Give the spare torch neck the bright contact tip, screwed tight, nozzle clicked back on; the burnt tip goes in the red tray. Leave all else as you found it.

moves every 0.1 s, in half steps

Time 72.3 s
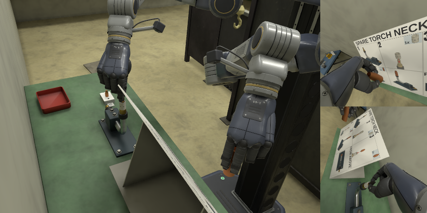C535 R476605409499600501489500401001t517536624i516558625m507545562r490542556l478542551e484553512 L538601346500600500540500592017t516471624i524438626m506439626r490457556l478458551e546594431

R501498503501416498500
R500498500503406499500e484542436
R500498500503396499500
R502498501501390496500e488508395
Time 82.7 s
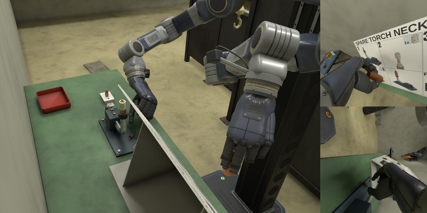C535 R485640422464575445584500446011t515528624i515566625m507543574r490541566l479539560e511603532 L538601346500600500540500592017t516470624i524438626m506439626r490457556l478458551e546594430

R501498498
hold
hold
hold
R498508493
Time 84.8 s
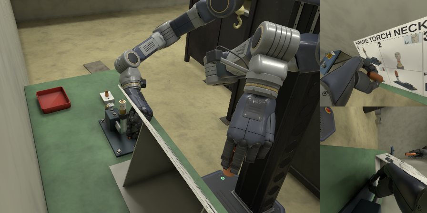C535 R482647417464575445584500445000t515536624i516558626m507543571r491541563l479539557e509605526 L538601346500600500540500592017t516470624i524438626m506439626r490457556l478458551e546594430

R503496503m500500497
R506492507m500500497r499500497l500500498
R508486507t501508498i501490497m500500497r499500497l500500498
R511478511t501505499i501494498m500500497l500500498
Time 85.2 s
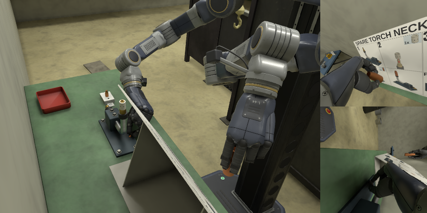C535 R482646419464575445584500445000t515536624i516558626m507544567r490540560l479540554e509605528 L538601346500600500540500592017t516470624i524438626m506439626r490457556l478458551e546594430

R511460517r500501498l500501499
R510444523m500501499e499474525
R504428536r500502500e499466532
R492422548e504464536
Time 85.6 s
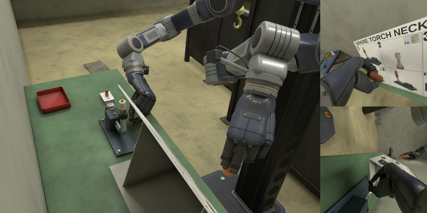C535 R484636423464575445584500445001t515535624i516558626m507544565r490541558l479541553e510600533 L538601346500600500540500592017t516470624i524438626m506439626r490457556l478458551e546594430

R476434551500514500500t501507498e514472537
R462452550500528500500t501508498i501492498r500500499e523480536
R446468552500534500500t501507498i501494498m500500499l500501499e524484533
R430476555500536500500t501506498e521486525
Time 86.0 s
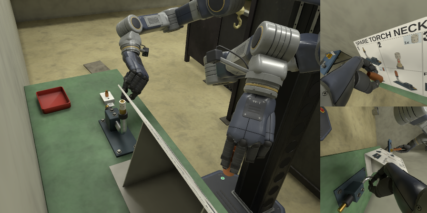C535 R474623436455575452573500432001t516535624i516558626m507545565r490542558l478541553e514595541 L538601346500600500540500592017t516470624i524438626m506439626r490457556l478458551e546594430

R420484553500534500500m499500500e513490516
R414492551499530502500r500500501l501499501e503490508
R411500543501530503500t500506498m500500501
R409504538502530501500
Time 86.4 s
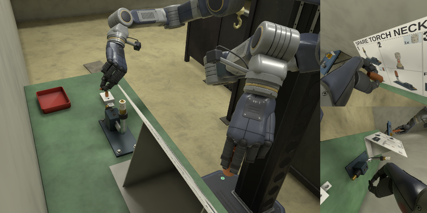C535 R457621446446575462557500418001t516535624i516558626m506545565r490542558l479541553e515593543 L538601346500600500540500592017t516470624i524438626m506439626r490457556l478458551e546594430

R408508534500528500500
R406510533499528502500t500508498i501492498r500500499e475492486
R404510532499526502500t500509497i501491497m500500499r500501498l500501499
R404508532502526501500t501510497i502489497m500500498
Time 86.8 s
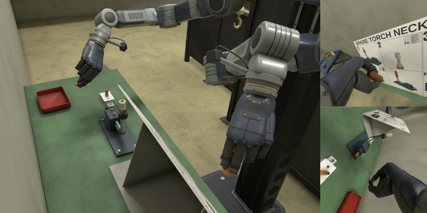C535 R436623454439575475538500407001t516535624i516558626m507545566r490542558l479540553e510591540 L538601346500600500540500592017t516470624i524438626m506439626r490457556l478458551e546594430

R407508531502526501500t501511496i502488496l500501498
R410510530499526502500t501512496i502487495m500500498r499500499e466488472
R417514526499526502500
R429518524501526503500
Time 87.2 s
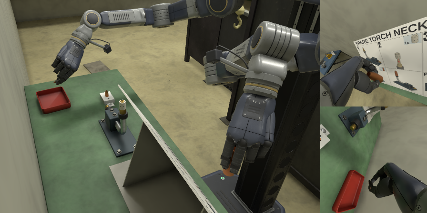C535 R412627462436576489517500401000t516536624i516557625m507545563r490543556l478542551e503589534 L538601346500600500540500592017t516470624i524438626m506439626r490457556l478458551e546594430

R449530517501516503500
R468542511
R485542505t501510497i502490497r500501499
R497530501t501507498i501494498
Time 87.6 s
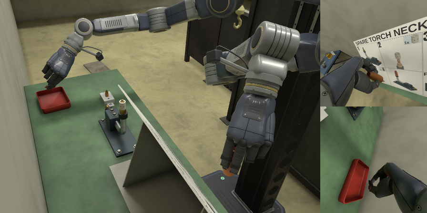C535 R403634465435575493510500400000t516536624i516557625m507545563r489543556l478542551e500592528 L538601346500600500540500592017t516470624i524438626m506439626r490457556l478458551e547594430

R503514499t501505499i501495499m500500501r500500501l500500501
Rm500500502
Ri501494498r500499502l501499502
Rt500505498m500500502
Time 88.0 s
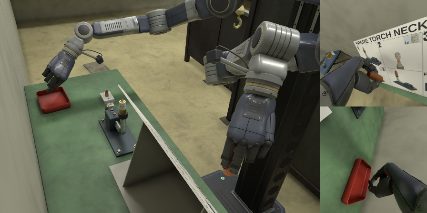C535 R403637465434575493510500400001t516535624i516558626m507545564r490542557l478541552e501593528 L538601346500600500540500592017t516470624i524438626m506439626r490457556l478458551e546594430

R503500499
R503514499500502500500
R504528500e500508494
R504536500
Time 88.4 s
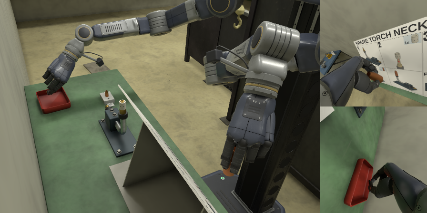C535 R403641465434575494509500400001t516535624i516558626m507545566r490542558l479541553e501594527 L538601346500600500540500592017t516470624i524438626m506439626r490457556l478458551e547594430

R503538499
R503530499
R503520499t500504499i500496499 Lt500485496m500507497
R503508499t500501500i500499500
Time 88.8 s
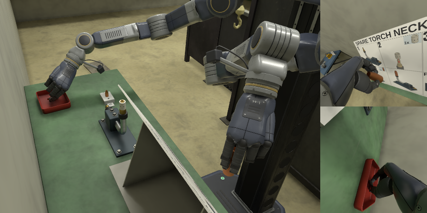C535 R403648465434575494509500400001t516535624i516558626m507545566r490542558l479541553e502598525 L538601346500600500540500592017t516470624i524438626m506439626r490457556l478458551e546594430

Rt500499500i500501500
Rt500498500i500502500
Rt500497500i500503500
Rt500496500i500504500
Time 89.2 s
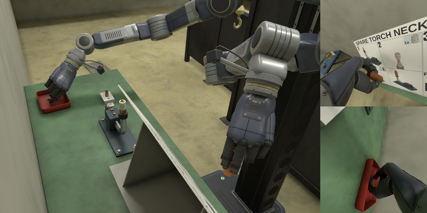C535 R403648465434575494509500400004t516533624i516560626m507545566r490542558l479541553e502598525 L538601346500600500540500592017t515470624i524439626m506439626r490457556l478458551e547594430

Rt500496500i499505499m500499503r500500502l500500502
Ri499505499m500498504l500500503
Ri499503500m500500503r500497504l500499503
R503494499t500499500m499500502r500498504l500500503
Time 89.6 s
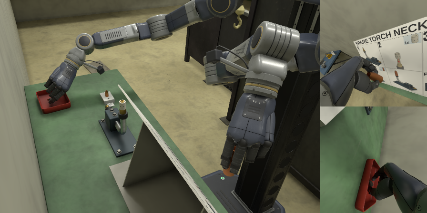C535 R403648465434575494509500400010t515529624i515566625m507543569r490541561l478540556e502598525 L538601346500600500540500592017t515470624i524439626m506439626r490457556l478458551e547594430

R503478499502498494500m499500502r500499505l500500502
R504456500502494488500i500499500l500500502 Lt502485496
R513432501503492482500m500500502e471446508
R525422503505490474500m500500502
